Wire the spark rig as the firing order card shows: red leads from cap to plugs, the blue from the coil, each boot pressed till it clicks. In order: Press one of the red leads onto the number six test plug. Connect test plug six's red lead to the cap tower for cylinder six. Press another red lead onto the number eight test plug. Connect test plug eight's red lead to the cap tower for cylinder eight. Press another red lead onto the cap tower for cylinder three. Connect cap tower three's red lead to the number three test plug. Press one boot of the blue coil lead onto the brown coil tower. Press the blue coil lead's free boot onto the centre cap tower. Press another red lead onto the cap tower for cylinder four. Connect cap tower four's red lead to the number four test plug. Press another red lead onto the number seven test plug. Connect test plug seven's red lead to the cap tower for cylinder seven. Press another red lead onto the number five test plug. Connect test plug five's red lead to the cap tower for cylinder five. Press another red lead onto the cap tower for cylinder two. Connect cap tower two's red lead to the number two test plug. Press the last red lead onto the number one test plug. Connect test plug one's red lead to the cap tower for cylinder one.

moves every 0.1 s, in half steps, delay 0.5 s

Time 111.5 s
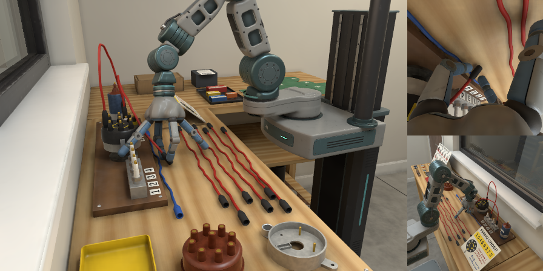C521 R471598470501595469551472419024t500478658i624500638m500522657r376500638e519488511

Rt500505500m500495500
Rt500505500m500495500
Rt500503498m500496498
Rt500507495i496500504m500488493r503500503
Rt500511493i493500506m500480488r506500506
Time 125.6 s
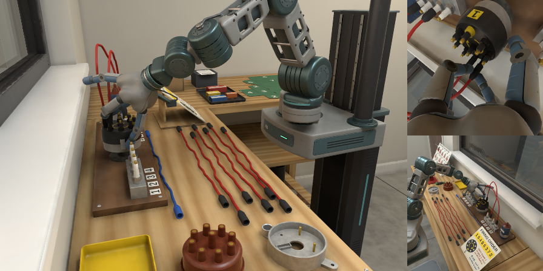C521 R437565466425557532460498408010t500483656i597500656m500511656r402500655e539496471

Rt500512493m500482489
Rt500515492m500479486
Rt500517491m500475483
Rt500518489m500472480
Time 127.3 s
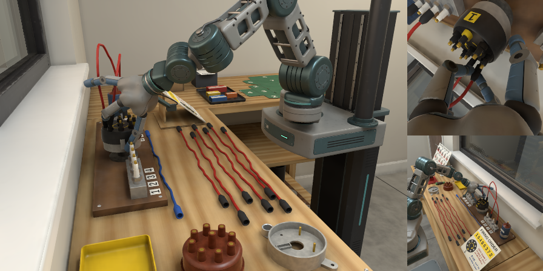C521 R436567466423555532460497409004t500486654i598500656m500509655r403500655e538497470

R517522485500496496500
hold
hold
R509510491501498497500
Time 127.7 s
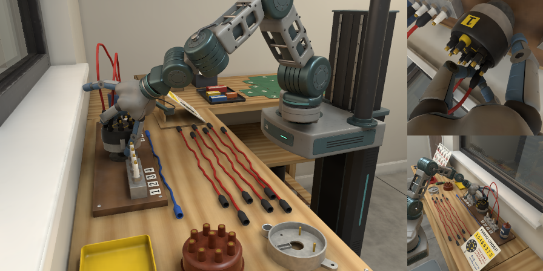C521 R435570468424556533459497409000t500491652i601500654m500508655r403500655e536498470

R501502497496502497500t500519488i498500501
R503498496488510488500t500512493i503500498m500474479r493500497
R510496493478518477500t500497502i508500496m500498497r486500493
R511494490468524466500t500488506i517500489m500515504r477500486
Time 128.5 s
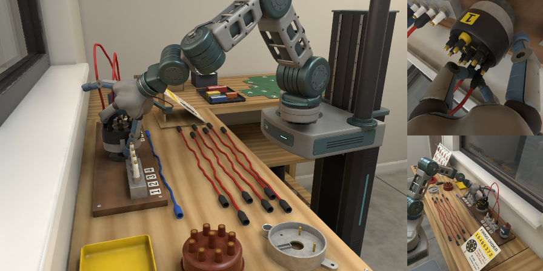C521 R434570468426559533456494411000t500494651i603500653m500503652r402500655e536498471

R504476485463526469500i524500481r490500490
R506482490476516478500t500501500i525500479
Ri506500495
Ri499500501m500499500r498500498
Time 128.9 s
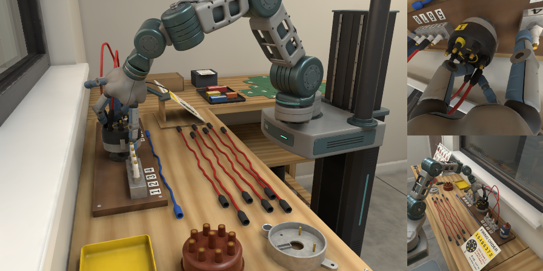C521 R436569468447579529439488421015t500483656i608500651m500518657r384500645e529497476

R499500503t500501499i497500503r499500500
R499500503r501500502
Rr503500503
Rr504500504
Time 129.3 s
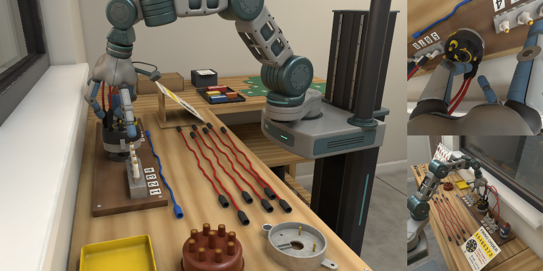C521 R437565466472595515422487438024t500478658i626500636m500521658r372500634e520499480

Rr504500504
R501500497r503500503
R499502498r503500503
R499510503
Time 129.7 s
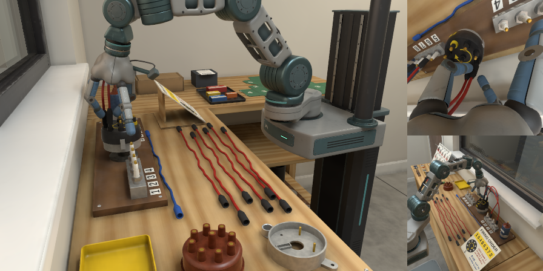C521 R437565467473595514421487439022t500480658i625500637m500520657r370500632e519499480

R497516508r502500502
R496512506
hold
hold
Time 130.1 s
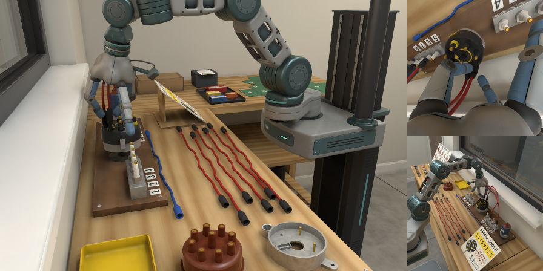C521 R436565467473595514421487440021t500480657i624500638m500520657r374500636e519499481

Rt500504500m500495500r499500500
Rr499500499
Rt500504500m500495500
Rt500499500m500495500
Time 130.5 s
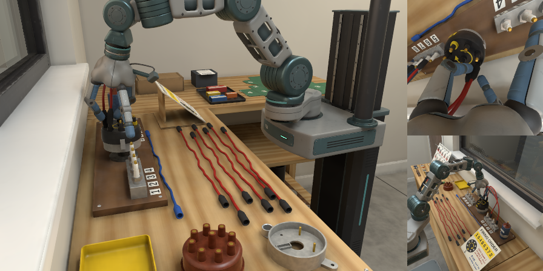C521 R436567468473595514421487440021t500480657i624500638m500520657r377500639e519499481

Rm500495500
Rt500503499m500497498
Rt500508497i496500504m500493495r502500502
Rt500509497i493500506m500491495r507500506
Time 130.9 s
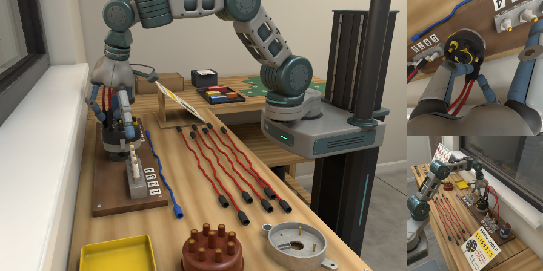C521 R436567468473595514421487440017t500482657i624500638m500518658r377500639e519500481

Rr507500506
R501500497t500507497i493500505m500490495r507500506
R502500495i493500505r507500505
R503500492i493500505m500491495r507500505
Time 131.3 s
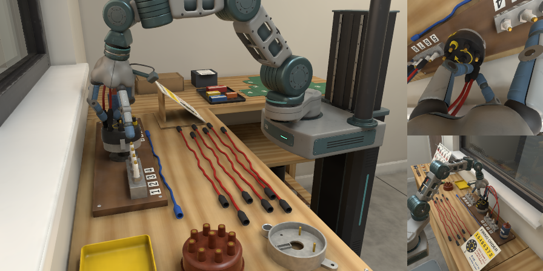C521 R436567468473595514421487440013t500482658i624500638m500513658r376500638e519499481

R501498493i493500505r507500505
R502500495i493500505m500490495r507500505
R501506497t500508496i493500504m500488494r507500505
R501510497t500510495i493500504m500486492
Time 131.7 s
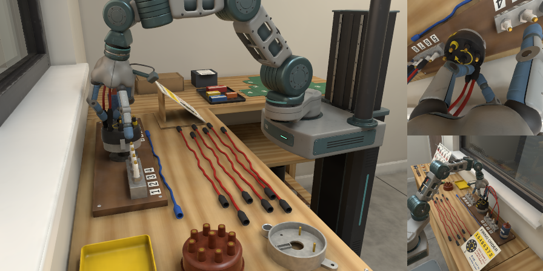C521 R436567468473595514421487440010t500485657i617500644m500513657r382500644e519499481

R501510497t500511494i494500503m500484491r502500501
R501510497t500512494i494500503m500482490r498500499
Rt500513493i495500503m500480488r499500499
Ri496500502
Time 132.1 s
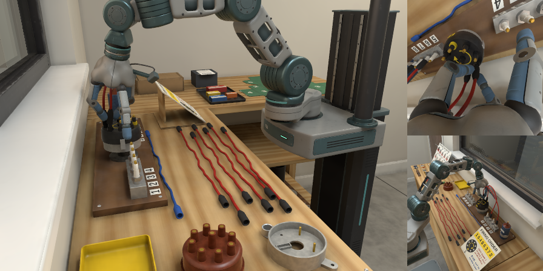C521 R436567467473595514421487440009t500485657i609500650m500513657r390500649e519500480

hold
Rr503500502
R499500498500500500500
hold
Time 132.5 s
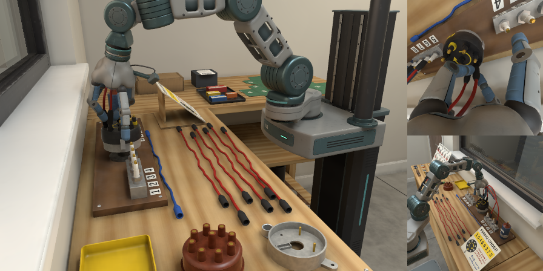C521 R436567467473595514421487440008t500486656i601500654m500513657r394500652e519499480

hold
Rt500512494r499500499
R500500500500500500500
hold
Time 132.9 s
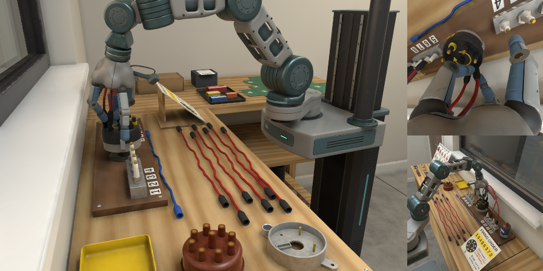C521 R436568467473595514421487440007t500486656i597500656m500513657r394500652e519500480

Rr502500501
Rr504500502
hold
Rt500510495i504500498m500483490r499500500
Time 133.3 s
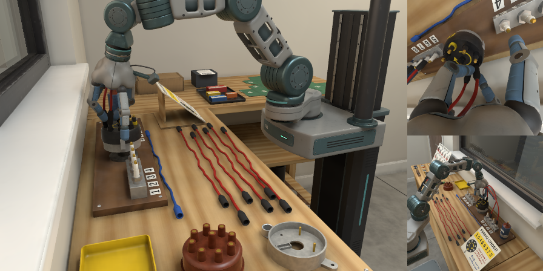C521 R436567467473595515421487440007t500486656i597500656m500512657r395500653e519500480

Rt500503498i514500492m500494496r489500493
Rt500496501i519500489m500504500r486500491
Rt500494501i519500488m500507501r482500486
Rt500495501i514500490m500508501r484500487
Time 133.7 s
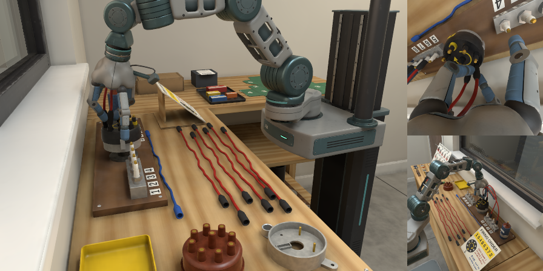C521 R436567467473595515421487440007t500486656i597500656m500512657r397500654e519500480

Ri508500493m500505501r489500490
R498494501i505500495m500502500r492500492
R500484500497500499500
R500482500
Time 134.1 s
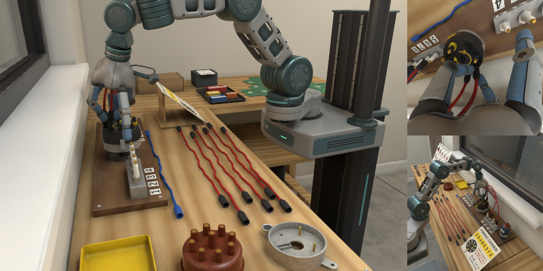C521 R436567467473595515421487440012t500483657i612500648m500515656r387500647e519500480

R500490500r500500499
Rt500501500r501500501
Rr502500502
Rr502500502
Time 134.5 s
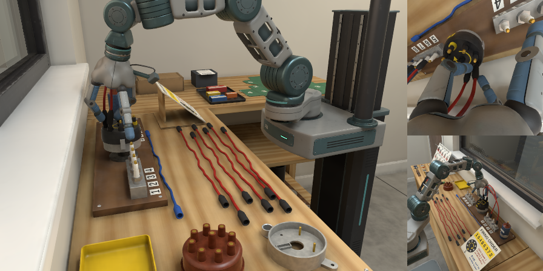C521 R436567467473595515421487440022t500480657i623500639m500520657r373500635e519500480

Rr503500503
hold
Rr502500502
R501500502t500502500m500499500r502500502
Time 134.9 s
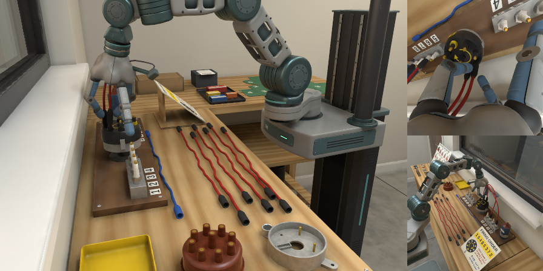C521 R436565467473595514421487440022t500480658i624500639m500520657r372500634e519499481

Rt500505500m500496500r501500501
R501500502t500505500
Rt500501499m500495500
R500500500m500495500
Rt500502500m500499500
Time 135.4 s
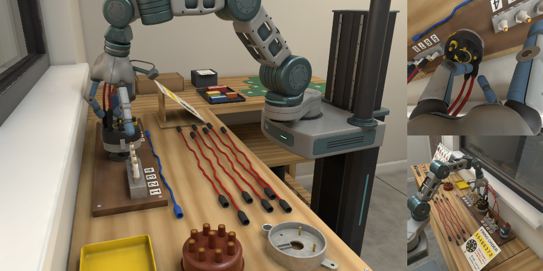C521 R437565467473595514421487440021t500480658i624500639m500520657r375500637e519499481

Rt500515493i499500501m500482489r503500503
Rt500526485i495500504m500467476r507500506
Rt500531478i493500506m500458464
Ri493500506m500459465r507500505
